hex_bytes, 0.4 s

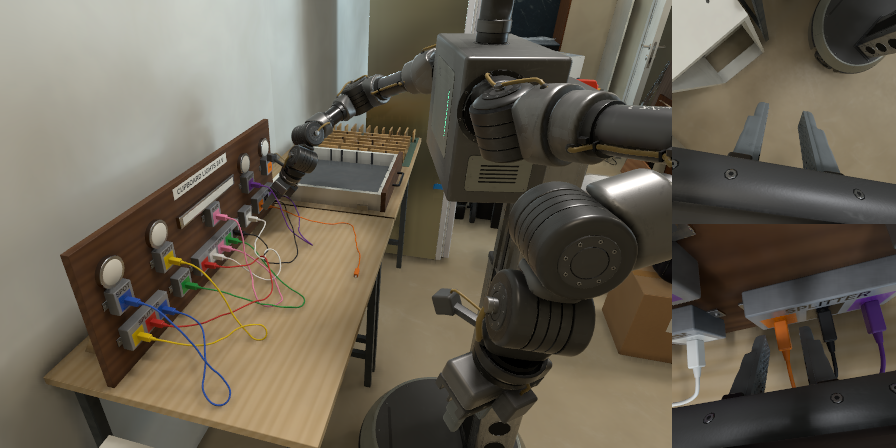R -225 655 1320, -59 80 16, 26 0 96, 32. L 161 470 364, -11 97 23, 91 0 42, 32. Base. Camera 1572, 0 49 87, 100 0 0

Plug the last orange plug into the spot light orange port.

6C987A54A9AD7705BDB5E800800800800800800B5E800800800
